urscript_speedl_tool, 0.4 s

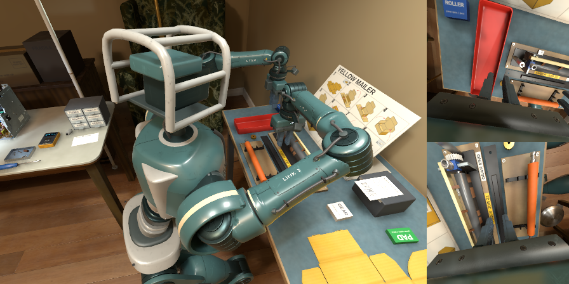R 248 567 640, 1 100 0, -97 1 -25, 21. L 247 531 856, 0 100 0, 17 0 -98, 20. Base. Camera 679, -2 66 75, 100 3 0

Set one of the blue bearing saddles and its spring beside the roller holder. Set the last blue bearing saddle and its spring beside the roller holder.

speedl(in_tool([0.129, -0.061, -0.045, 0.01, -0.01, -1.61]), a=5) # right
rq_move(206) # right
speedl(in_tool([0.015, 0.044, 0.003, 0.00, 0.00, 0.00]), a=5) # left
rq_move(208) # left
set_base([0.000, 0.000, 0.000])
